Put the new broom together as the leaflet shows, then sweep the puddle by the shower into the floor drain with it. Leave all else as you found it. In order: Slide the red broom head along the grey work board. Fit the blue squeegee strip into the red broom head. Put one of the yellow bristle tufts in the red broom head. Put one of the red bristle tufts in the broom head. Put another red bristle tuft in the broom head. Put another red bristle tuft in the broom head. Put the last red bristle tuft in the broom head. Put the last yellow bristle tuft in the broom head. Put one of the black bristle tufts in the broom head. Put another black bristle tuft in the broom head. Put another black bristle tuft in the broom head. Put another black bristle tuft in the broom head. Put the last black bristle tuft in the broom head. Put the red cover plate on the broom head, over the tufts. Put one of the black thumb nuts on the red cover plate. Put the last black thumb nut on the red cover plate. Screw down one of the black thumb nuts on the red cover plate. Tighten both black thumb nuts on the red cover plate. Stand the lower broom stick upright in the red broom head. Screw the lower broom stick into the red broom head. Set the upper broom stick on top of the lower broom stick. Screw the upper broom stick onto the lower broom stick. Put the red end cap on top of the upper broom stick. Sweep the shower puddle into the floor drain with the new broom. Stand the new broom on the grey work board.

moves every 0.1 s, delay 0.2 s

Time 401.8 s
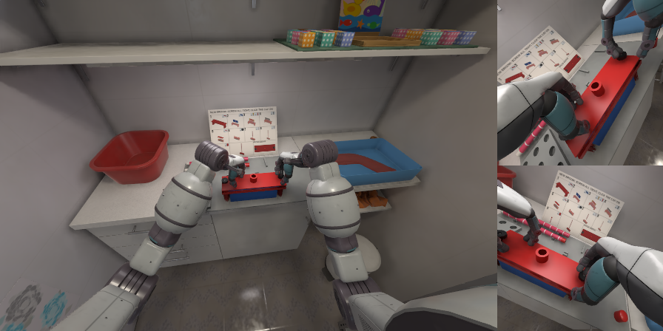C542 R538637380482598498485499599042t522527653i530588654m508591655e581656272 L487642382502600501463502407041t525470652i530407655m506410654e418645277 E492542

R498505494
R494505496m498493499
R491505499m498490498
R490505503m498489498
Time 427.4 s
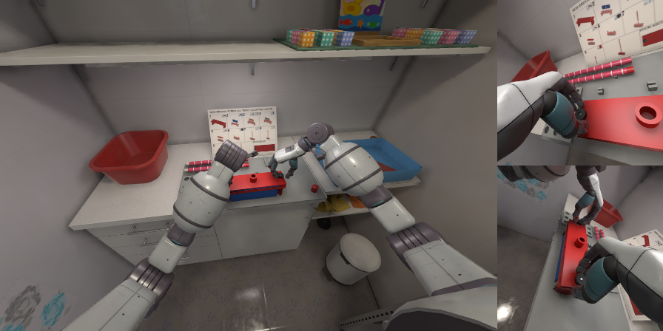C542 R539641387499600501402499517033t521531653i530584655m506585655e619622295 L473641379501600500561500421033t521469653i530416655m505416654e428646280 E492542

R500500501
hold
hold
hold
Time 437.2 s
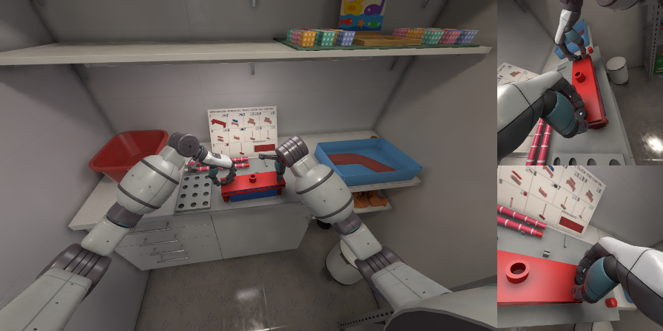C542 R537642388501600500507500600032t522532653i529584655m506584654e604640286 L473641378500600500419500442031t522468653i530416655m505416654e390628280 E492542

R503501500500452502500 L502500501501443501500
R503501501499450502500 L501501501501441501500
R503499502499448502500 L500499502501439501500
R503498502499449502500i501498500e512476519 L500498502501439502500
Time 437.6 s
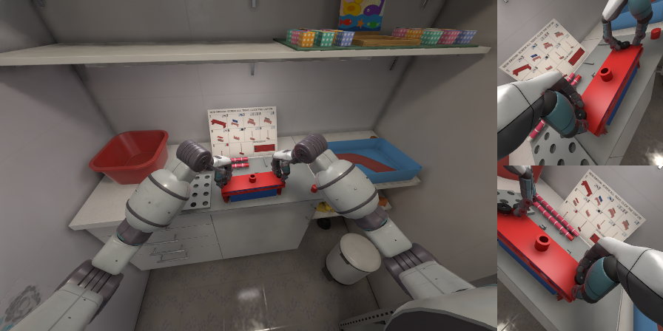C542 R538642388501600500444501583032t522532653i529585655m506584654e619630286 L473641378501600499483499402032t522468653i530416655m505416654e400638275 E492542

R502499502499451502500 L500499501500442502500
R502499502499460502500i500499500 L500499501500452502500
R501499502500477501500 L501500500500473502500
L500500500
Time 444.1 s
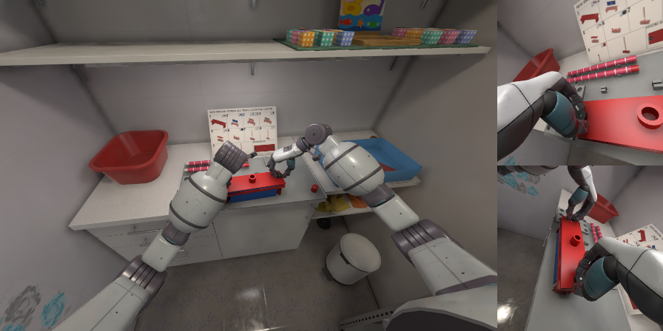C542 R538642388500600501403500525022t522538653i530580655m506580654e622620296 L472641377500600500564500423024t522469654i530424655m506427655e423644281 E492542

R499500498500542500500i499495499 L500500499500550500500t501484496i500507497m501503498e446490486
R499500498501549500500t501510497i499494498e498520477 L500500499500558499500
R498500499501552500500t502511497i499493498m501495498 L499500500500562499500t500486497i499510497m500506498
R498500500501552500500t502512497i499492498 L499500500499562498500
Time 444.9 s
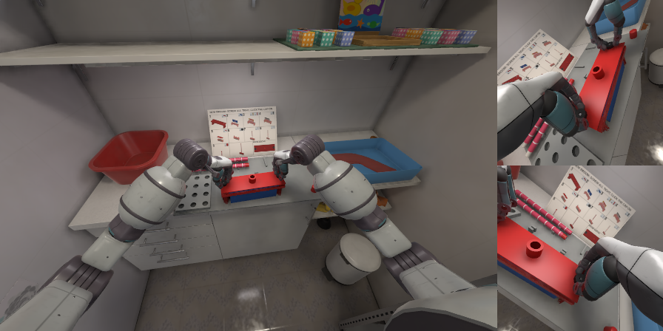C542 R537642388499600500482500598020t521539653i530579654m506579655e616633285 L472641377498600500438499421020t523465653i529423654m505427655e390632277 E492542

R499499502500533498500 L499500501500539498500
R499499501500516498500 L498500501500519498500
hold
Ri500493498 L499500500
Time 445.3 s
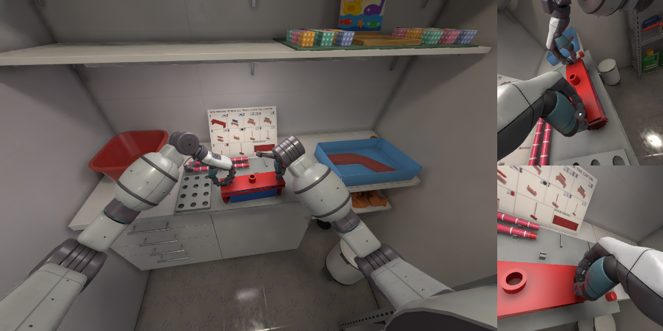C542 R537642388499600500534500594020t521539653i530579654m506579654e599641289 L473641376500600502404501473020t523465653i529423655m505427655e387622284 E492542

Rt502509498i500495499m500497499
L499500501
Rt501505498i500497499m500498499 Lt499492498i500507498m501504498
Rt500501500i500499500m500499500 Lt500499500i500501500m500501500
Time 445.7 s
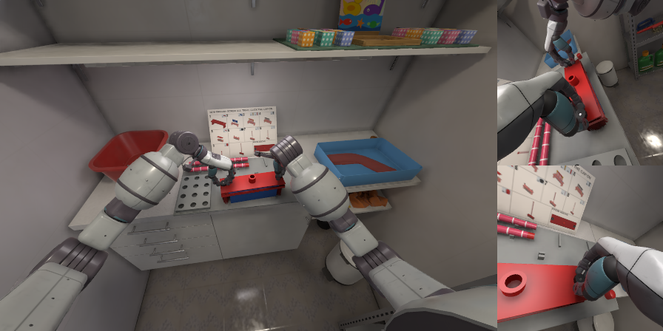C542 R536642388500600500534500594020t521538653i530579655m506579655e598641289 L472641377500600501404501473020t523465653i529423655m505427655e387622285 E492542

R500500500t500499500i500501500m501500500 Lt500501500i500499500m500499500
Rm500501500
Ri500501500 Lt500501500i500499500m500499500
Rt500499500i500501500m500502500 Lm500499500
Rt500496500i500504500m500505500 Lt500504500i500496500m500496500
Rt500492500i500507500m500507500 Lt499507499i500492499m500489499
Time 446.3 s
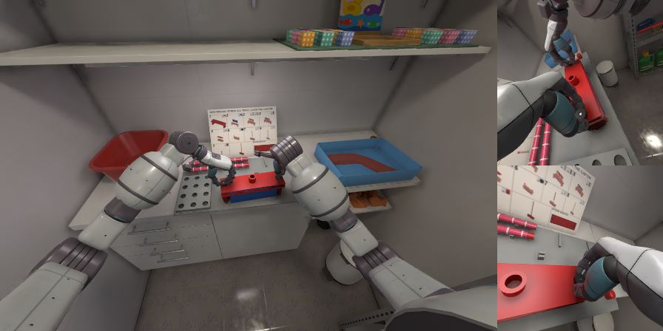C542 R537642389500600500534500594024t521536653i530581655m506581655e598641289 L472641377500600501404501473024t523467654i530420655m505424655e387622285 E492542

Rt501494500i500505500 Lt499505499i500492499m500489499
Rm500502500 Lt499501500i500496500m501493500
Lt499498500
hold
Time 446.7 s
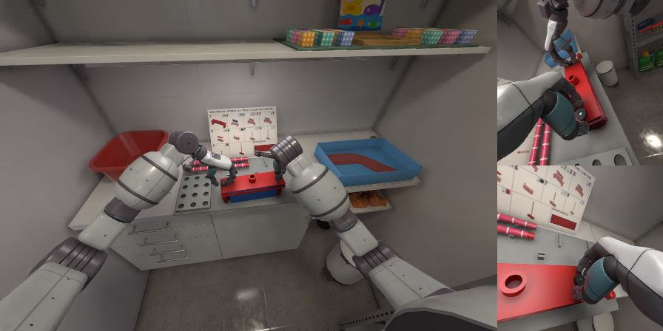C542 R537642389500600500534500594037t521530653i530587655m506587655e598641289 L472641377500600501404501473039t522473653i530413654m505414654e387622285 E492542

Lt500499500i500501500
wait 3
R500500501
hold
R500500500500495500500 L500500500500494500500
R500500499500482500500 L500500500499479500500
R501500498500469500500 L500500499499463500500
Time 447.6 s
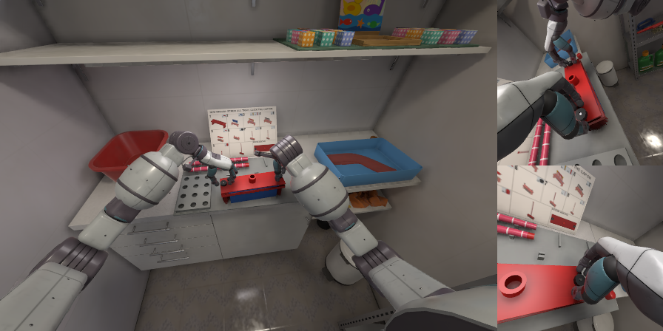C542 R536642389500600500534500594037t522529653i530587655m506587655e599640289 L472641377500600501404501473038t521471653i530413655m506413655e387623284 E492542

R502500498500460501500 L501500499500453500500e503520478
R503500498500456501500 L501499499501448501500
R503500499500452501500 L501500500501444501500
R502500500500450502500 L501499501501441500500
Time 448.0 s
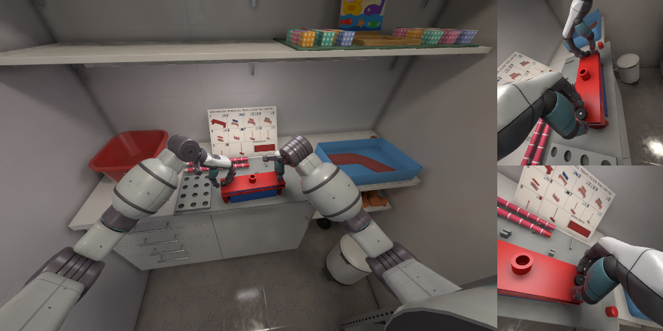C542 R537642388501600500490500600037t522529653i530587655m506587655e613634286 L472641377500600500430500428038t521471653i530413655m506413655e388629277 E492542

R502500501499450502500 L500500501500440500500
R502500501499451502500e515477514 L500500501500441501500
R502499502499453502500 L500499501500444502500
R501500502499459502500 L500500500500452502500
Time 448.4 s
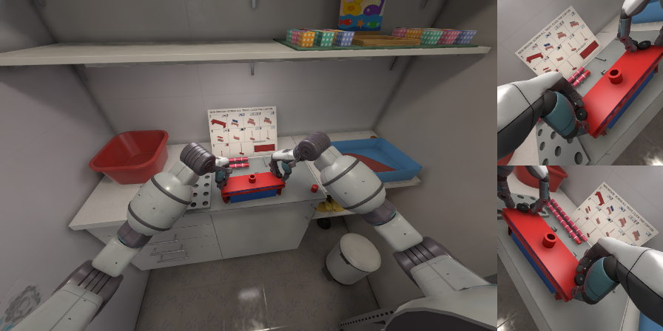C542 R537642388501600501430501571037t522529653i530587655m506587655e624624289 L472641377502600499504499400038t522471653i530413654m506413655e404639277 E492542

R501499502499475501500 L500499499500471502500
R500500501499490501500 L500500499500488502500
hold
hold
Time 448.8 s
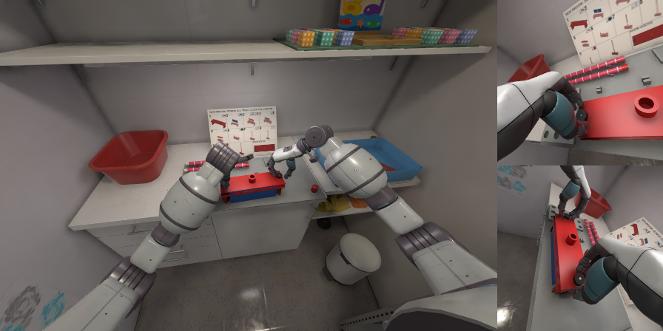C542 R537641388500600501406500533037t522529653i530587655m506587655e623620294 L471641377503600500554498416038t522471653i530413654m506413655e416643280 E492542

R500499500500500500500t500501500i499499500m500499500 Lm500501500
Rt500504500i499496500m500495500 Lt500497500i500503500m500504500
R500501500t500505500i500495500m500494500 Lt500496500i500505500m500506500
Rt500505500i500494500m500494500 Lt500496500m500506500
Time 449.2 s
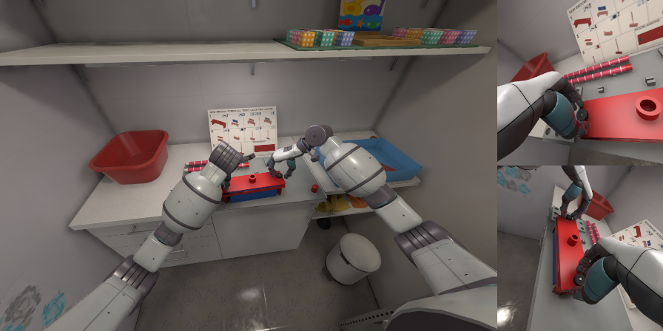C542 R538641388500600500405500532037t522529653i530587655m506587655e623620295 L471641377501600500556499417037t522471653i530413654m506413655e418642281 E492542

Rt500504500i500494500m500494500 Lt500496500i500505500m500506500
Rt500504500i500499500m500494500 Lt500501500i500505500m500506500
Rt500504500m500499499 Li500505500m500506500
Rt500499500i500497499m500498499 Li500502500m500506500
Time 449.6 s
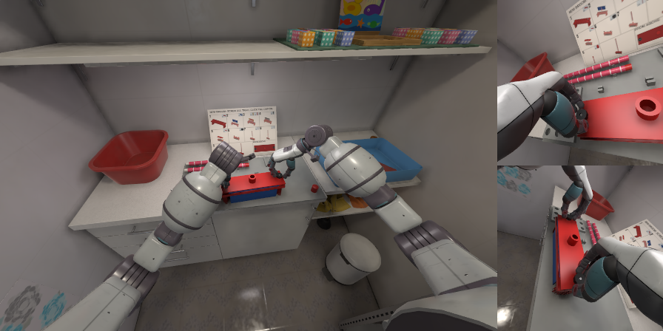C542 R538642388500600500405500532025t522535653i530581655m506580655e623620295 L471641377501600500556499417027t522467653i530419655m506420655e418642280 E492542

Rt500504499i500493499m500496499 Li500499500m500506500
Rt500509497i500490498m500494498 Li500499500m500506500
Rt500510497 Lm500506499
Rt500511497 Lt500496500i500503500m500501499
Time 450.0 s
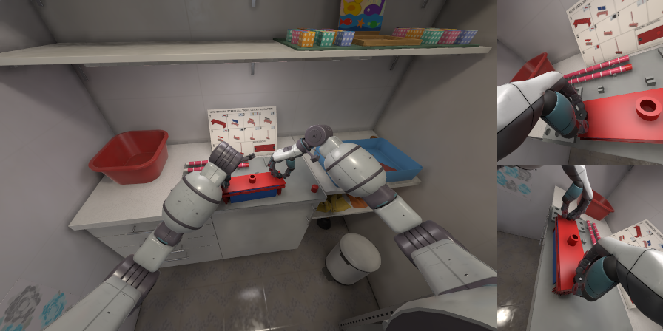C542 R537642388500600500405500532021t522537653i530579655m506578655e623620295 L471641377501600500556499417024t522469653i530421655m506429655e418642280 E492542

Rt501512497i499491497m501495498 Lt500492499i500506499m500501498
Rt500510497i499492497
Rt501512497i499491497 L501500500m500503499
Lt500492498i500505498m500503499
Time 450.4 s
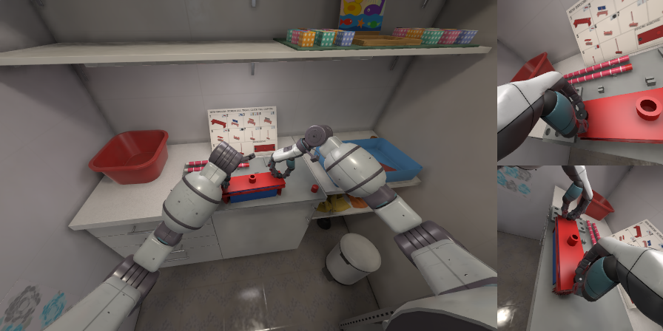C542 R537642388500600500405500532020t522538653i530579655m506577655e623620294 L471641377501600500556499417021t522467653i530422655m506430654e418642280 E492542

R501499499 Lt500491498i500506498
Rt500508498i500493498m500496499 L501500499
Lt500490498i500508498m500504498
R500499499 L501500499
hold
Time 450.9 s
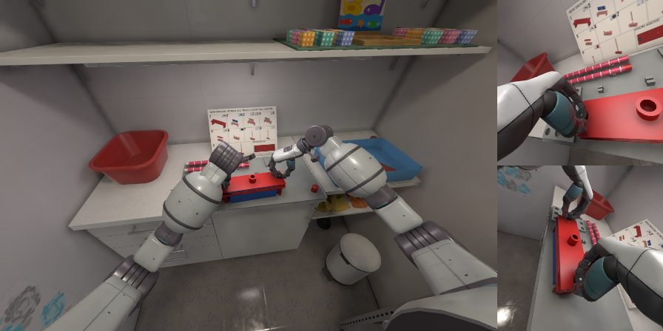C542 R538642388500600500405500532020t522538653i530579655m506577655e623620294 L472641377501600500556499417020t522466653i530422655m506430654e418642280 E492542

R500500499500509500500 L501500499500511500500
R500500499500523500500 L501500500500527500500
R499500498500536499500e504513480 L501500499500543500500
R498500498501545499500t501509498 L501501499500554499500t501489498m501504499
R498500498501550499500t502511497i499492498 L500501499500559499500t501488498i499509498
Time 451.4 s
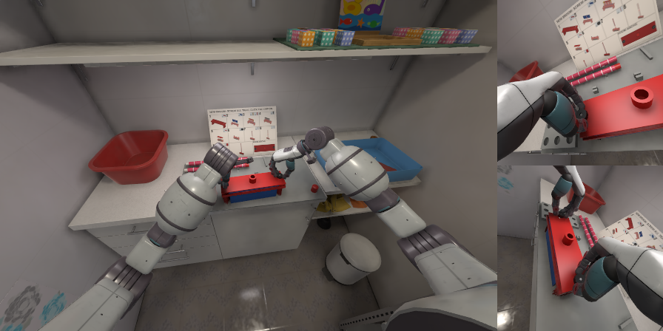C542 R538642388500600500413500550020t521537653i530578654m506577655e624621292 L472641377500600500535500406019t521466653i530423655m505431654e413642279 E492542

R498500499501552499500t503513497m500496498e478526490 L500501499500561498500t501487497i499510497m501505498
R498500500501551500500i500492498m500495498 L500501499500560498500t501487497i499511497
R497500501501549499500 L499502500500557498500
R498500502500547499500 L499501500499555498500
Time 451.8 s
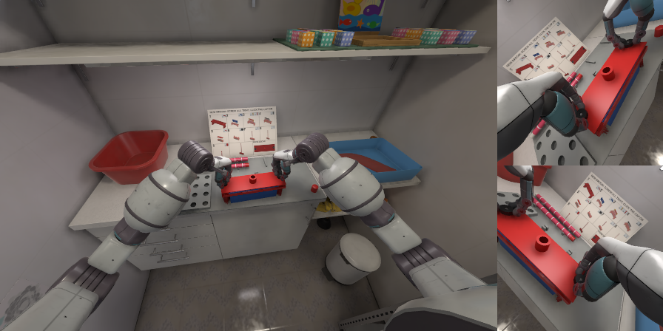C542 R537642388500600500465500594020t521537653i530578654m505577655e621629286 L473641377498600500456499410019t522465653i530422655m506430655e393634276 E492542

R498499502500545498500 L498501500499553498500
R498499501500537498500 L498500500499543498500
R498499501500521498500 L499500500499524499500
R499499500
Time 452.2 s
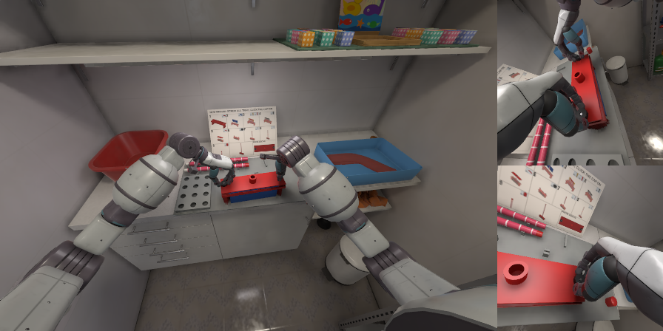C542 R537642388499600500532501595019t521538653i531578655m505576654e601640289 L473641377500600501405500470019t523465653i530422655m506431654e385621284 E492542

L500500499500501500500
Rt502509498i499494498m501497499
Rt502507498i499495498m501498499 Lt499489497i500509497m500504498
Rt501503500i500498500m500499500 L499501500t500496499i500504499m500502499
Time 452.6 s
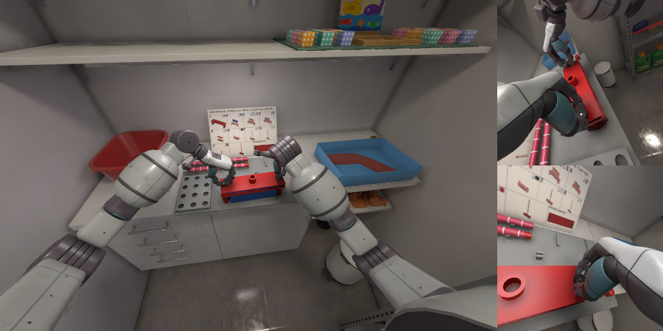C542 R537642388500600500538500593019t521538653i531578655m505576654e598640290 L472641377500600501403500476019t523465653i530422655m506431654e386620286 E492542

Rt499500500i501500500m499500500 Lt500501500i500499500m500499500
Rt500499500
R500500500i500501500m500501500 Lt500501500i500499500m500499500
Rt500499500 Lt500501500m500499500
Rt500498500i499503500m500503500 Lt500503500i500498500m500497500
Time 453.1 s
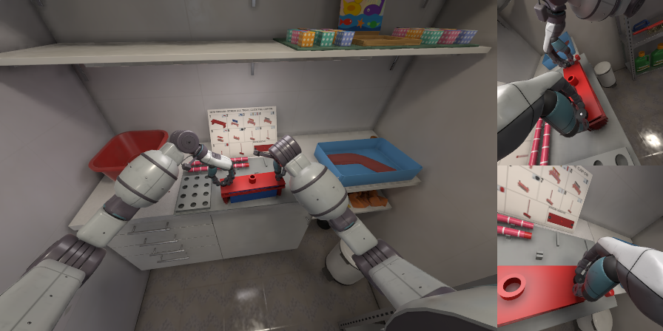C542 R537642388500600500538500593023t521535653i531580655m505578655e598640290 L472641377500600501403501476022t523467653i530420655m506429655e386620286 E492542

Rt500494499i499507499m500509499 Lt500506500i499494500m500491500
Rt500495500i499506500 Lt499506500i499493499m501487499
Ri500503500m501505500 Lt499502500i500496499m500487500
Rm501501500 Lt499499500i500499500m500493500
Rt501500500 Lt499498500i500501500m500498500
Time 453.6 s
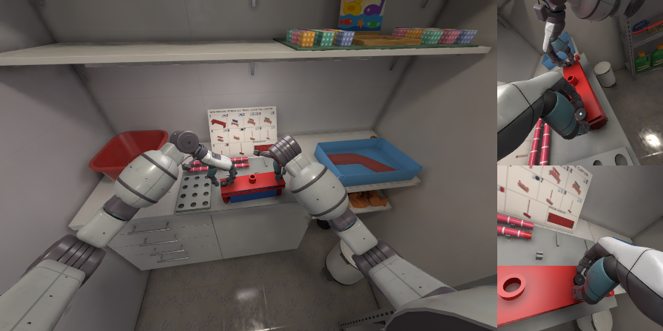C542 R537642388500600500538500593035t521530653i530586655m505586654e598640290 L472641377500600501403500476036t522473653i529414655m506418654e386620286 E492542

Rm500499500 Lt500498500i500501500m500501500
Lt500498500
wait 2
R500500500500499500500 L500500501500499500500
R500500500500488500500 L500500500500485500500
R500500499500475500500 L501500500500469500500e496514482
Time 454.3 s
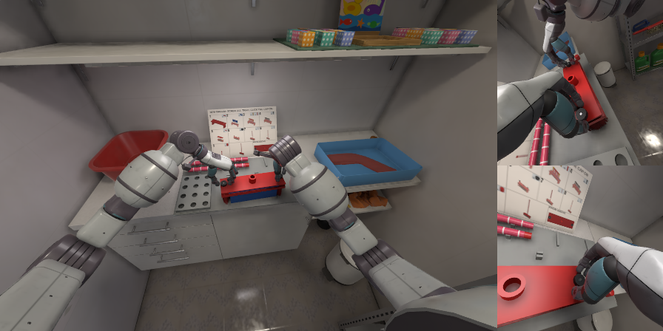C542 R537642388500600500538500593035t521530653i530586655m506586654e598640290 L472641377500600501403500476035t522470653i530414655m506414654e386620286 E492542

R501500498500464501500 L501501498500456500500
R502499497500460501500 L501500498500450500500
R503499499500457502500 L500499499501446500500e515524482
R502500500500455502500 L500499501501444501500
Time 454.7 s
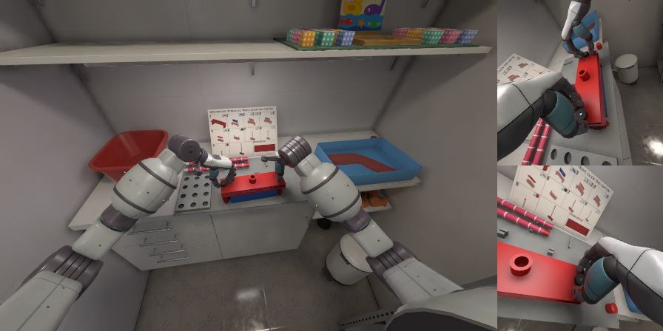C542 R537641387502600500495500600035t522530653i530586655m506586654e611635287 L472641376500600500429500430035t522470653i530414655m506414654e385627278 E492542

R502500501499454502500 L500501501501442501500
R502500501499453502500 L500501500500441501500
R501500501499453502500 L500500500500442501500
R501499501500456502500 L500499500501444502500
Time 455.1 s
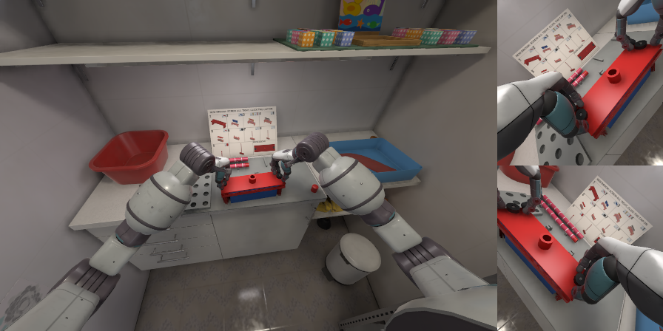C542 R537642387502600500444501583035t522530653i530586655m506586654e621628286 L472641377501600500489500401035t522470653i530414655m506414654e394635276 E492542

R501498502500466502500 L500499500501457503500
R500499501499482502500 L500500499500478502500
R499500500 L499500499500493502500
L498500499
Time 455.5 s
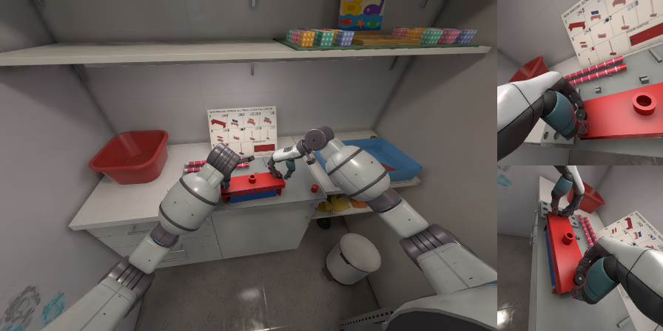C542 R537642388500600501409500542035t522530653i530586655m506586654e625620292 L472641377501600500553500416035t522469653i530414655m506414654e414642279 E492542

hold
hold
hold
R501501501 L501501501
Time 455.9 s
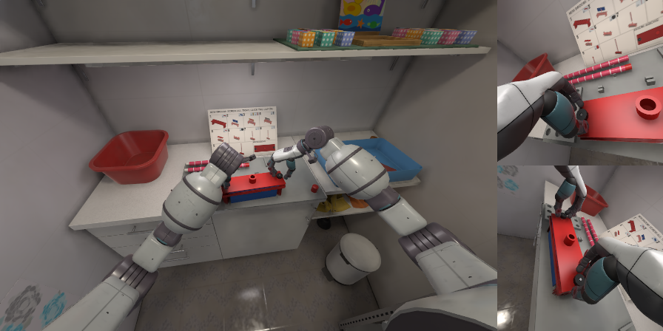C542 R538641388500600500409500541035t522530653i530586655m506586654e625619293 L472641377500600501555500417035t522469653i530414655m506414654e417642281 E492542

L501501501
hold
hold
hold
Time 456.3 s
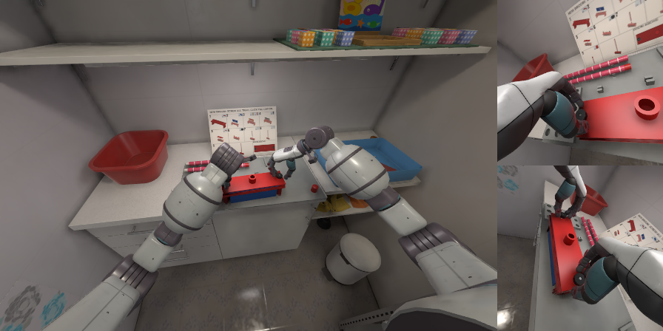C542 R538642388500600500409500541035t522530653i530586655m506586654e625619293 L472641377500600500555500417035t522469653i530414655m506414654e417642281 E492542

Re494507499
Re485517497
R499501500e477525496
Re473526495
R499500500e470525496
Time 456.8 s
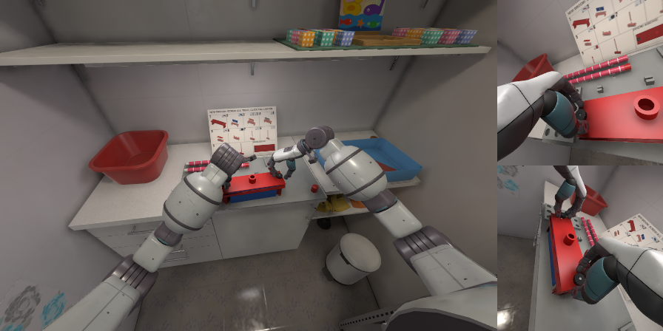C542 R538642388499600500409499541035t522530653i530586655m506586654e622622292 L472641377500600500555500417035t522469653i530414655m506414654e417642281 E492542

Re469524496
Re468523497
Re466522497
R499500500e465520498
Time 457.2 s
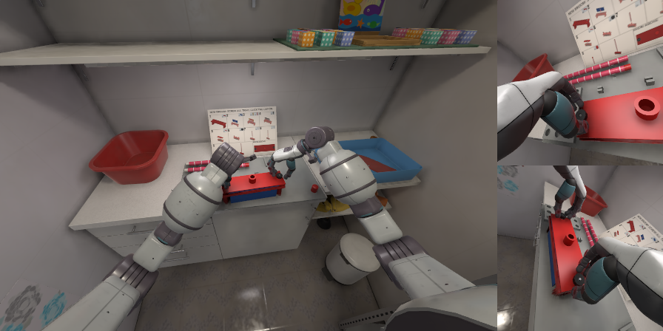C542 R538642388499600500409499541035t522530653i530586655m506586654e611633291 L472641377500600500555500417035t522470653i530414655m506414654e417642281 E492542

Re473515499
hold
hold
hold
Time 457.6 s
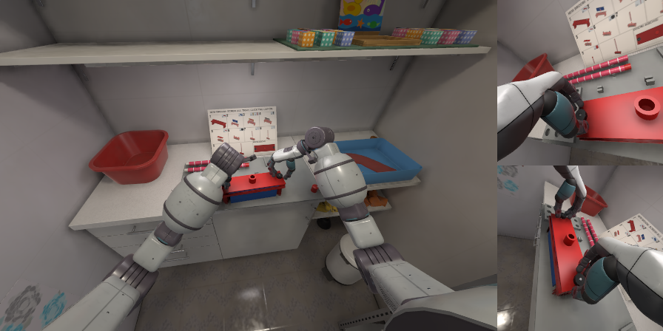C542 R538642388499600500409499541035t522530653i530586655m506586654e598641289 L472642377500600500555500417035t522470653i530414655m506414654e417642281 E492542

hold
hold
R500500500t500501500i500499500m500499500 Lt500499500i500501500m500501500
Rt500504500i500496500m500496500 Lt500495500i500505500m500504500
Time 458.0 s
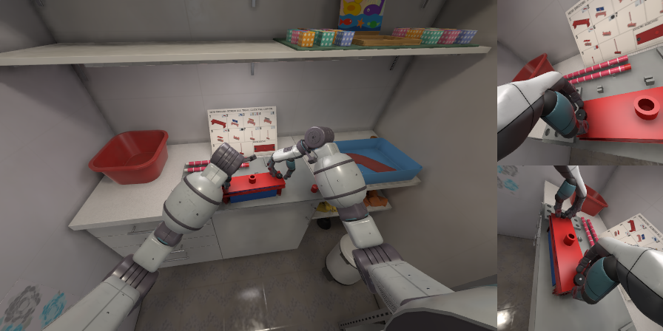C542 R538642388500600500409500541035t522530653i530586655m506585654e597641289 L472641377500600500555500417034t522469653i530414655m506415654e417642281 E492542

Rt500505500i500495500m500495500 Li500505500m500505500
Ri500495500m500495500 Lt499500500i500505500m500505500
Rt500504500i500495500m500495500 Lt500501500i500505500m500505500
R500500500t500503500i499500500m500495500 Li500505500m500505500
Rt500504500m500495500 Li500506500m500505500
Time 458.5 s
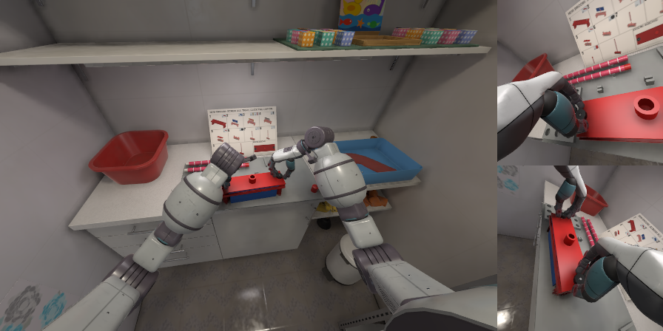C542 R538642388500600500409500541025t522535653i530581655m506580654e597641290 L472641377500600500555500417027t521468654i530420655m506420654e417642281 E492542

Rt500501500i500497500m500499500 Li500501500m500505500
Rt500507498i500492498m500499499 Lm500505500
Rt501511497i500490497m500497498 Lm500505500
Lt500496499i500503499m500500499
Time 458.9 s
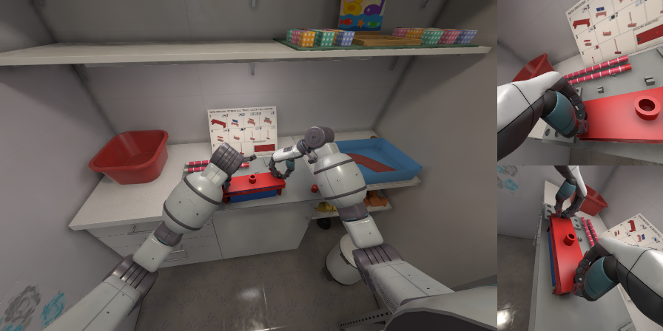C542 R538642388500600500409500541022t522536653i530580655m506577655e598641289 L472641377500600500555500417024t522469654i530423655m506426654e417642281 E492542

Ri500491498m501496499 Lt500489498i500507498m500501499
Rt500510497 Lt501484496i500511497m500503498
Lt501483496i500511497m500505498
Rt500511497m500496498 Lt501488497i500509497m500504498
hold
Ri499491497
Rt501512497 Lm501503499
Ri499490497 L501499500
R501499499t501513497
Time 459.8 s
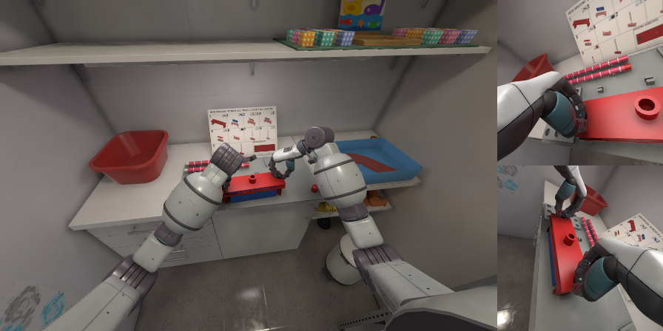C542 R538642388500600500409500541020t522538653i530578655m506576654e598641289 L472641377500600500555500417020t521466653i530424655m506428654e417642280 E492542

L501499500500501500500
R501500499500509500500 L501499500499514500500
R500500499500521500500t501514496m500496498 L501499500499531500500e466492492
R499500498500533499500i500490497e487517480 L500499500500547499500t502487497
R498500499500539499500t502515496i500489497m500495498 L500500499500556499500t502485497i499510497m500504498
R497500499501541499500 L500500499499559498500t501484496i499511497
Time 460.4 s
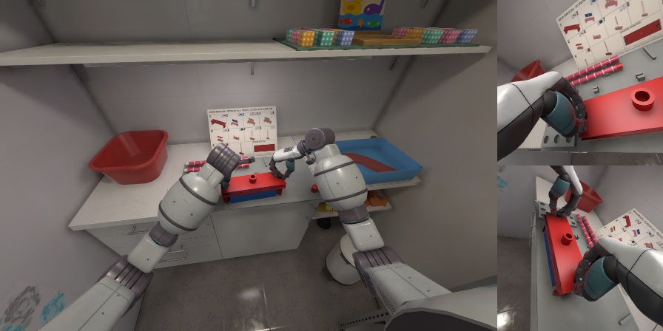C542 R538642388500600500418500557019t521538653i530578655m505577654e595644285 L472641377499600500531500405020t522466653i530424654m506428654e406639278 E492542

R498500500501541499500e472518484 L500500499499559498500t501483496i499512496m500505498
R498500500501540499500 L500500500499558498500
R498500500500539499500 L499500500499556498500
R498500501500538499500 L499500500499554498500
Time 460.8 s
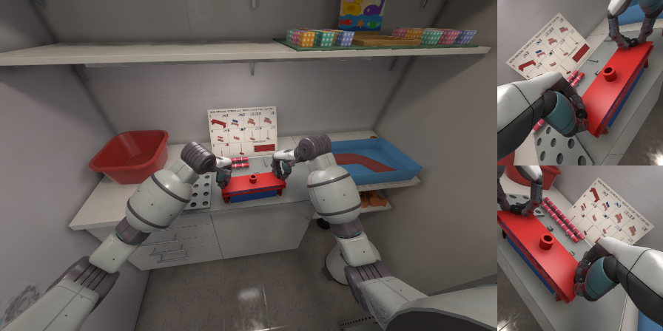C542 R538642388500600500461500592019t520538653i531578655m505576654e585652279 L473641377498600500452499412019t522466653i529424655m506428654e388629278 E492542

R499500501500537499500 L499499500499553498500e500479524
R499499501501530499500 L499499501499543498500
R499499501500517498500 L500499501499524499500
hold
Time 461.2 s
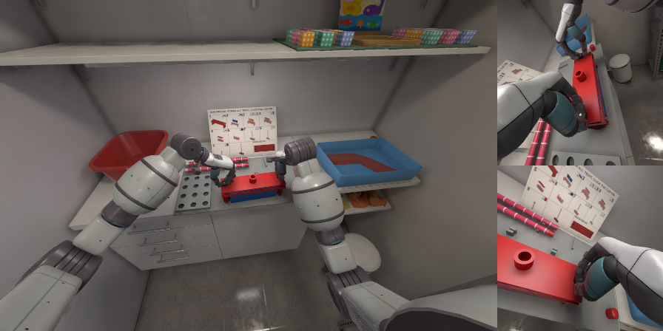C542 R538642388499600500512501599019t521538653i531578655m505576654e572655278 L473641377499600501405499468019t523466653i529424655m506428654e386621286 E492542

R500500500500500499500t504516496 L500499499499501500500t500486497i500511497m500503499
Lt499489497i500509497m500502499
hold
hold
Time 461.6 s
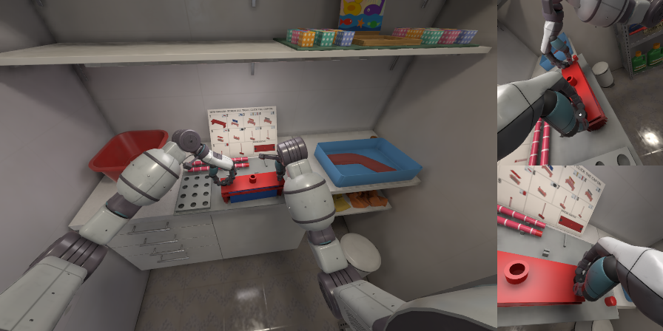C542 R537642388500600500521500598019t521538653i531578655m505576654e571655279 L473641377499600501402500480019t522466653i529424655m506428654e387620287 E492542

hold
R499499500
R499499499 L499499499
hold
hold
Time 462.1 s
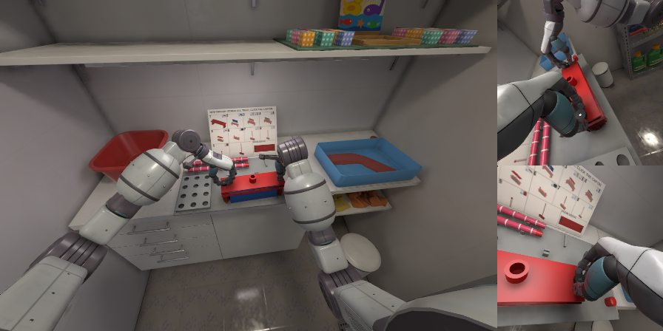C542 R537642388500600500521500598019t522538653i531578655m505576654e571655279 L473641377500600500402500480020t521466653i530424654m506428654e387620287 E492542

hold
R500499500t501509498i499494498m500498499 Lt500493499i500505499m500502500
Rt500501500i500499500m500499500 Lt500499500i500501500m500501500
Rt500499500i500501500m500501500 Lt500501500i500499500m500499500
hold
Rt500500499i500501500m500501500 Lt500501500i500499500m500499500
Rt500499500m500502500 Lm500498500
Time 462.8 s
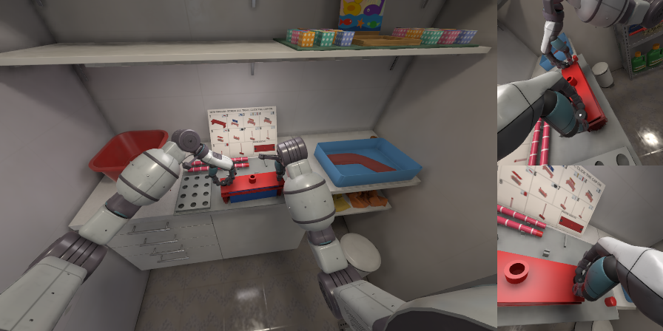C542 R537642388500600500521500598022t521536653i531580655m505577654e571655279 L473641377499600500402500480023t521468654i530422655m505427654e386620287 E492542

Rt500496500i500504500m500505500 Lt500504500i500495500m500495500
Rt500494500i500507499m500508500 Lt500505500i500493500m500490500
Ri499505499m501506500 Lt500503500m500490500
Rt500498500i499502500 Lt500500499
Lt500498500
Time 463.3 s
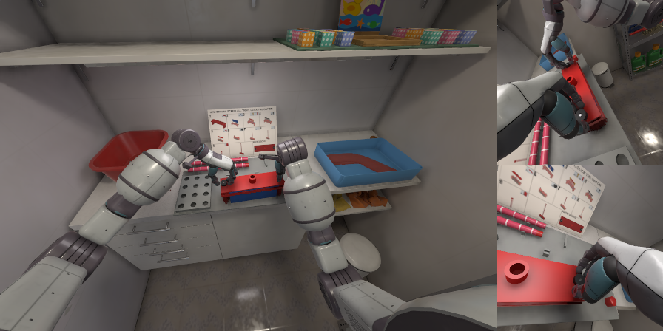C542 R537642388500600500521500598033t521531653i531585654m505584654e571655279 L473641377499600500402500480034t521472654i530416655m505419654e386620287 E492542

L500499500t500498500
Lt500498500
hold
hold
hold
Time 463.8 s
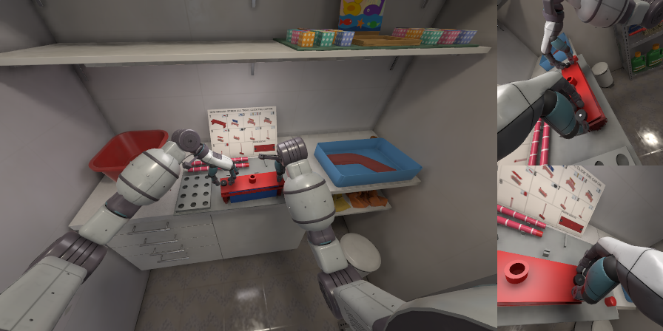C542 R537642388500600500521500598035t521530653i530586655m506586654e571655279 L473641377499600500402500480035t521470653i530415655m505415654e386620287 E492542

R500500500500495500500 L500500500500493500500
R500500500500483500500 L500500500500478500500
R501500499500472501500 L501500499500464500500
R502499498500465501500 L501499499501454500500
R502499498500461501500 L501499499501449500500
